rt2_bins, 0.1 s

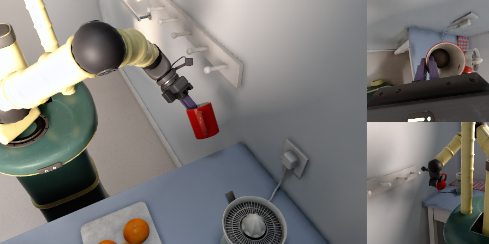R 211 488 189, 57 40 -72, 76 10 65, 8. Camera 813 167 831, -64 30 -71, 45 89 -3

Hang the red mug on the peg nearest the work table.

0 120 125 131 124 121 138 255
